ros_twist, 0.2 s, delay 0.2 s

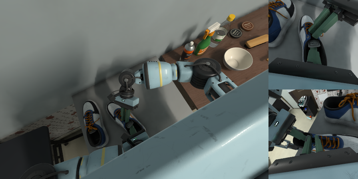R 434 13 116, -54 58 -61, 83 48 -29, 13. L 383 13 91, 67 -12 -73, -15 -99 2, 0. Base. Camera 307 -37 744, 33 -11 -94, -59 -80 -11

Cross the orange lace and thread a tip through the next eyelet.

right_twist: {linear: {x: -0.003, y: 0.000, z: -0.012}, angular: {x: 0.00, y: 0.00, z: 0.00}}
right_gripper: {position: 0.013}
left_twist: {linear: {x: 0.000, y: 0.000, z: 0.000}, angular: {x: 0.00, y: 0.00, z: 0.00}}
left_gripper: {position: 0.000}
cmd_vel: {linear: {x: 0.000, y: 0.000}, angular: {z: 0.00}}
